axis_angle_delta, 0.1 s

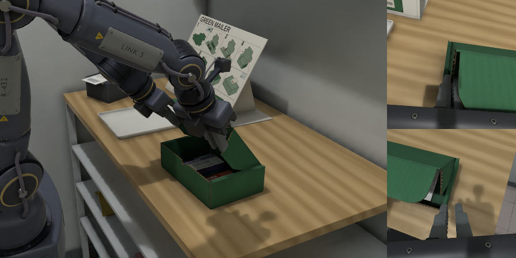R 473 -246 976, 47 18 -87, 41 -91 3, 11. L 490 -4 930, 65 5 -76, 11 -99 3, 2. Base. Camera 17 -1002 1411, 42 80 -42, 89 -46 0

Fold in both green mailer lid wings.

right position: 0.1 -0.3 1.6; rotation: -0.26 0.40 0.88 9.7; gripper: 1.9
left position: 0.0 0.0 -0.1; rotation: 0.17 -0.21 0.96 0.1; gripper: 0.0
base: 0.0 0.0 0.0
